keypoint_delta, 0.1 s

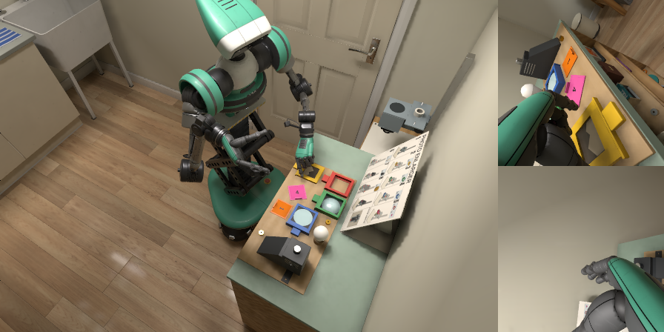R 13 748 597, 98 -16 -7, 1 43 -90, 96, tips 15 -12 123, 21 106 124, 4 106 125, -13 107 122, -28 104 102. L 211 1173 849, 37 90 -22, 51 0 86, 72, tips 15 12 123, 15 -105 124, 7 -44 74, -10 -40 66, -21 -39 60. Base. Camera 2064, -3 81 59, 100 4 0

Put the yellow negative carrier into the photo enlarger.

R500500500 L501518498498501496503500504t500500500i500500500m500500500r500500501l500500500 B500500500
